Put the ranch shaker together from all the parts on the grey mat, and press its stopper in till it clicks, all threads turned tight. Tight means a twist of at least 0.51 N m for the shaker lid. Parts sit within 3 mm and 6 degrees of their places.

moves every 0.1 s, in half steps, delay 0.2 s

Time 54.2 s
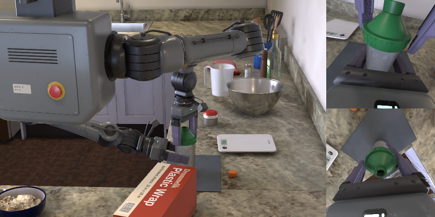C519 R517687689500600500449500414089e560588639 L520701689597524491491500400072e386650681

R500498500500396500500
R500500500499396502500
R500500500501394503500e497482503
R500500500502394501500
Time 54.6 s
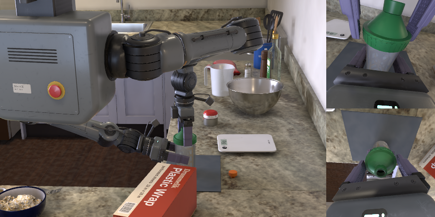C519 R517687689500600500526500403089e559585640 L520701689597524491491500400072e386650680

R500500500500396500500
R500500500500396500500
R500500500502404501500e497482503
R500500500500440500500
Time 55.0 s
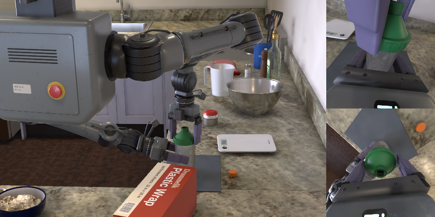C519 R517687689500600499588500452089e559582641 L520701689597524491491500400072e386650681

R500500500500480500500
R500500500
R501500498500500500460
R500500500500500500460
